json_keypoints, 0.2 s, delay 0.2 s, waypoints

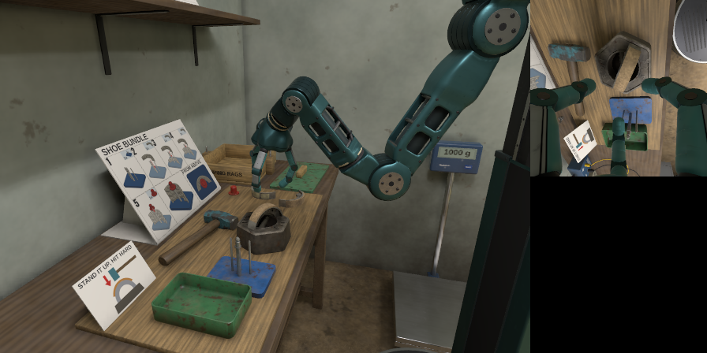R 511 -74 192, 16 -7 -98, -57 81 -15, 68, tips 0 -42 152, 37 21 152, -37 21 152. Base. Camera 483 731 501, 3 -94 -35, -100 -3 -2
{"arm": {"points": [491.0, -66.2, 309.7, 535.9, -109.7, 198.3, 485.5, -38.9, 185.0], "thumb": [0.0, -42.0, 152.2], "index": [36.8, 21.2, 152.1], "middle": [-36.6, 21.1, 152.5]}, "base": [0.0, 0.0, 0.000]}

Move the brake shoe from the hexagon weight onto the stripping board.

{"arm": {"points": [491.8, -61.1, 288.0, 532.9, -102.9, 174.4, 472.0, -40.4, 163.4], "thumb": [0.0, -41.4, 152.3], "index": [37.1, 21.3, 152.1], "middle": [-36.8, 21.2, 152.3]}, "base": [0.9, 0.0, 0.000]}
